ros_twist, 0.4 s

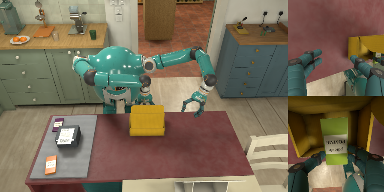R 369 192 107, 0 1 -100, -5 -100 -1, 50, tips 0 -33 145, 12 34 146, -12 34 147. L 433 461 152, 15 -40 -90, -10 -91 39, 68, tips 0 43 145, 12 -42 147, -12 -41 147. Base. Camera 1412 144 1113, -76 3 -64, 4 100 0

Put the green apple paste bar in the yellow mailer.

right_twist: {linear: {x: 0.026, y: 0.019, z: -0.007}, angular: {x: 0.00, y: 0.00, z: 0.03}}
right_gripper: {position: 0.035}
right_thumb: {thumb_x: 0.000, thumb_y: 0.000, thumb_z: 0.000}
right_index: {index_x: 0.000, index_y: 0.000, index_z: 0.000}
right_middle: {middle_x: 0.000, middle_y: 0.000, middle_z: 0.000}
left_twist: {linear: {x: 0.000, y: 0.000, z: 0.000}, angular: {x: 0.00, y: 0.00, z: 0.00}}
left_gripper: {position: 0.068}
left_thumb: {thumb_x: 0.000, thumb_y: 0.000, thumb_z: 0.000}
left_index: {index_x: 0.000, index_y: 0.000, index_z: 0.000}
left_middle: {middle_x: 0.000, middle_y: 0.000, middle_z: 0.000}
cmd_vel: {linear: {x: 0.000, y: 0.000}, angular: {z: 0.000}}
